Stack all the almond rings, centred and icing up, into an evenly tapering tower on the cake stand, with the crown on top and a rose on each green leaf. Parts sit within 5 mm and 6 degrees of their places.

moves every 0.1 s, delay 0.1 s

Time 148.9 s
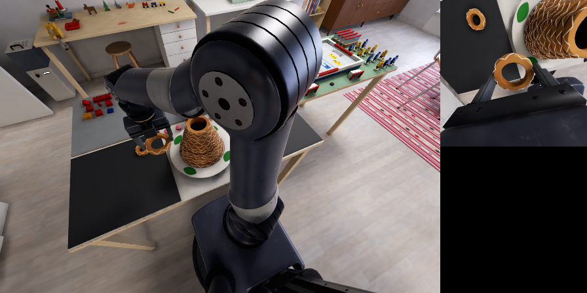C557 R449621333499600500592501540084e510526286

R543496532
R542497531
R538498528
R533499524
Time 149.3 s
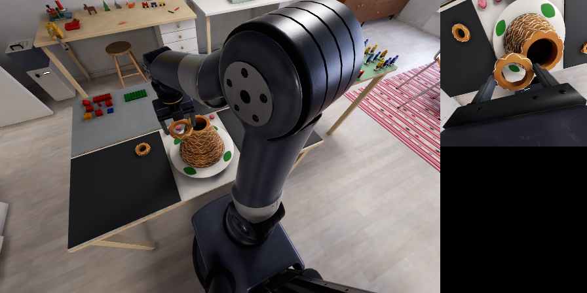C557 R468619347499600500592501540084e516526285

R525499518
R516499512
R508499506
R503500502
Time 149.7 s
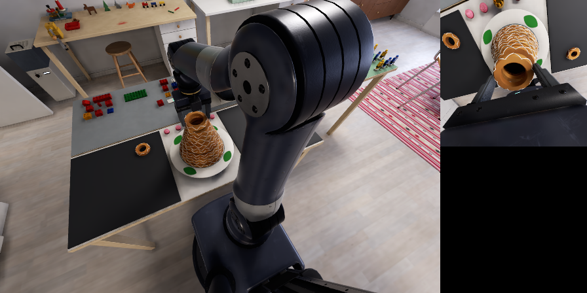C557 R479618355500600500592500540084e517526287

hold
hold
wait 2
R500500499
hold
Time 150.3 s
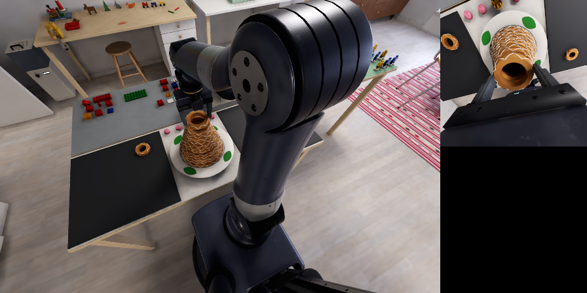C557 R480618355500600500592500540084e517526287

hold
R500500500
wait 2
R501505500
R501510500
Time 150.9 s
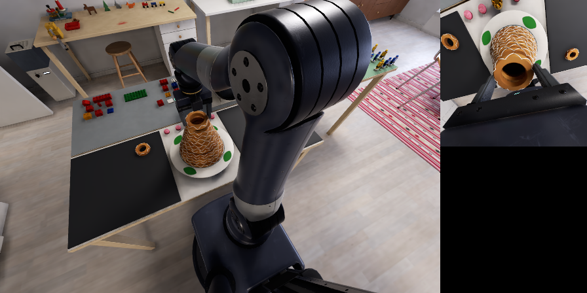C557 R479619355500600500592500540084e517526287

R501510501
R501506500
hold
hold
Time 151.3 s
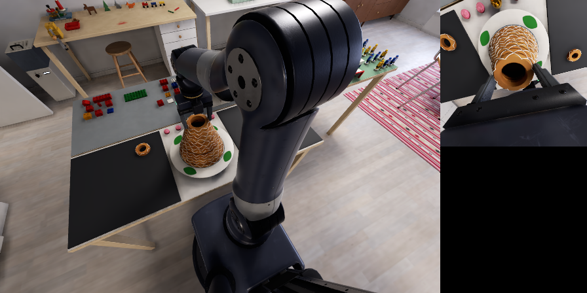C557 R480623355500600500592500540084e516526289

hold
R500500500499500500511
hold
R501500500500500500500
R501499500
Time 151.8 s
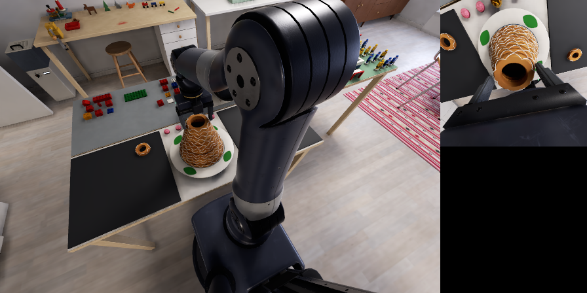C557 R479623355500600499592500540095e516526289

hold
hold
hold
R501489500
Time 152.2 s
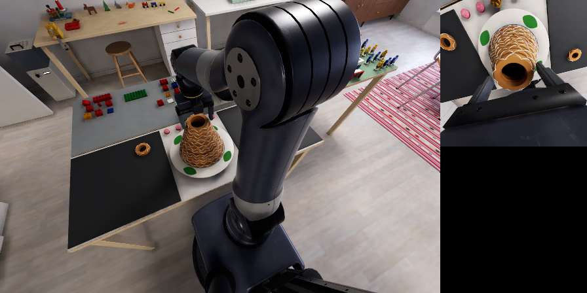C557 R479623355500600500592500540095e516526289

R503480502
R517483512
R531492523500500500497
R539498530
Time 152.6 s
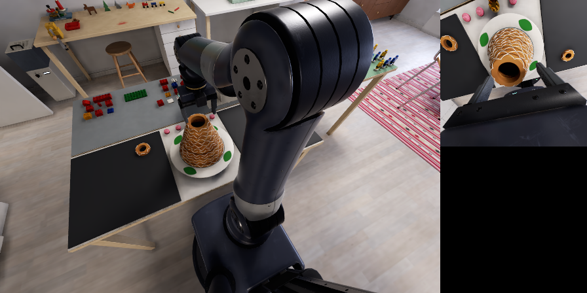C557 R484616359500600500592500540095e518526288

R540502531
R541505531
R540509530
R538515529
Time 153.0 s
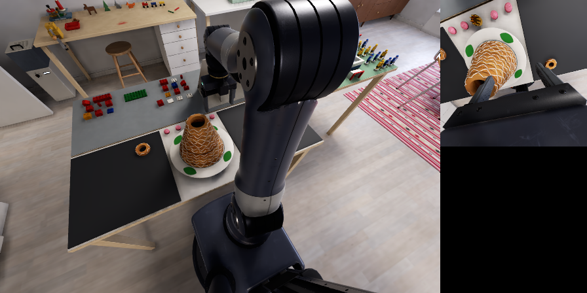C557 R502618373500600500592500540092e519527295

R537520528
R536523528501500500497
R535524527
R535524527
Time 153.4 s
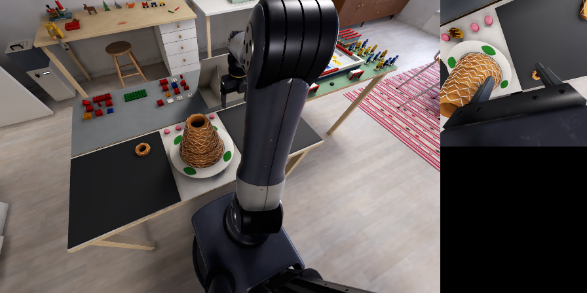C557 R518627385500600500592500540089e522531307

R535523527
R536523527
R536524527
R535524527
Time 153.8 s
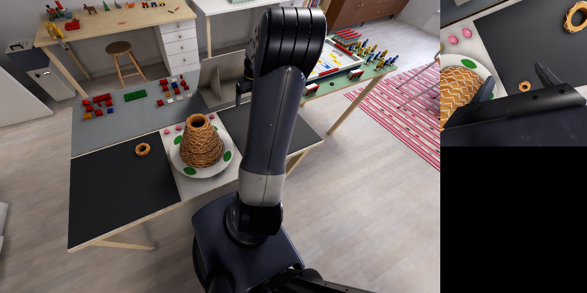C557 R534638397500600500592500540089e527537321

R536524527
R536523526
R535523526
R535523527
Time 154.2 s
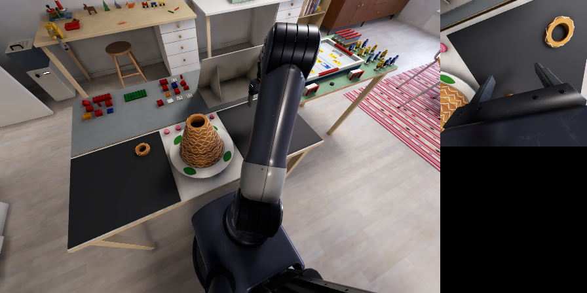C557 R550647409500600500591500540089e535546334

R535523527
R535523527
R535523527
R532521524
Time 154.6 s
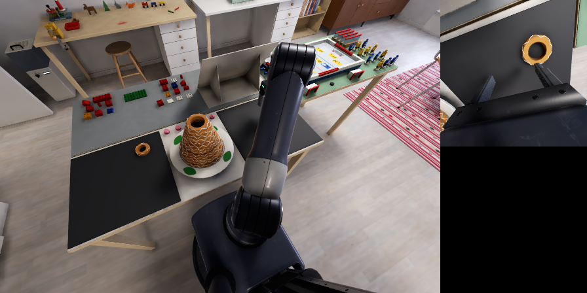C557 R565658421500600500592500540089e543561346

R527518520
R519512515
R513508510
R507503504
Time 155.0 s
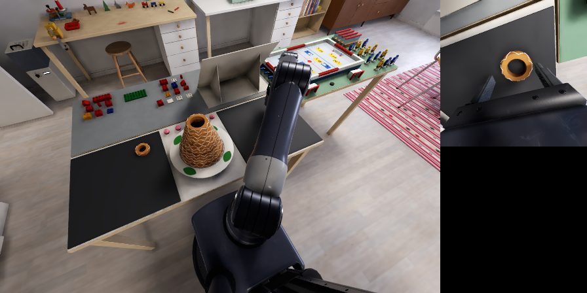C557 R576665429500600500592500540089e550576353

hold
hold
R499499499
hold
hold
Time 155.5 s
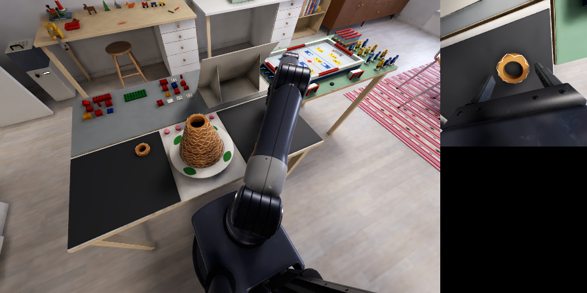C557 R577666430500600500592500540089e551579354

hold
hold
R499498499
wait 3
R500501499
R500503498
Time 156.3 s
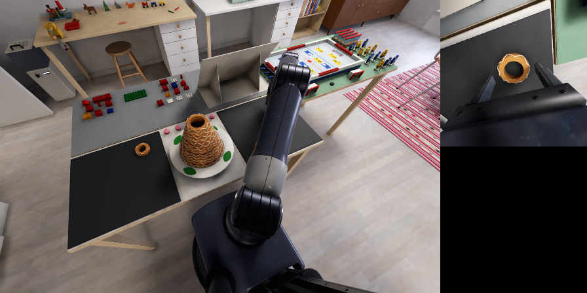C557 R577665430500600500592500540089e551578354

R500505498
R500505499
R500504499
R500504499
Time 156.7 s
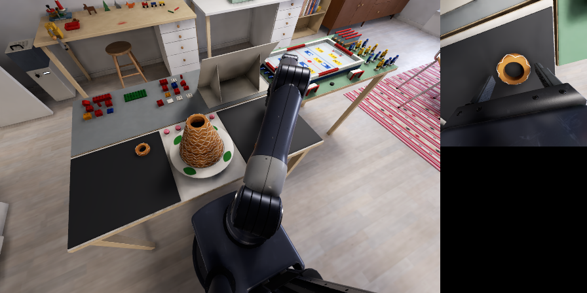C557 R577668430500600500592500540089e551579354

R500505499
R500505499
R500504499
R500504499
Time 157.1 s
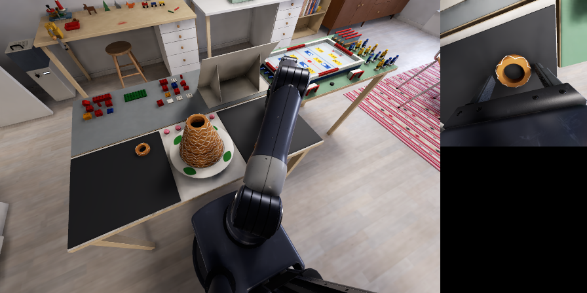C557 R577670430500600500592500540089e551580355

R500503499
hold
R500499499500500501497
hold
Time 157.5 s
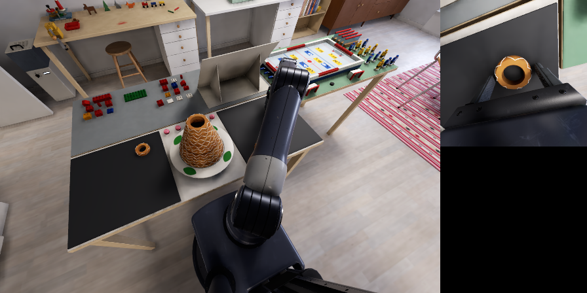C557 R577672430500600500592500540089e551581355

R500499499500500500497
hold
R499499499500500500497
hold
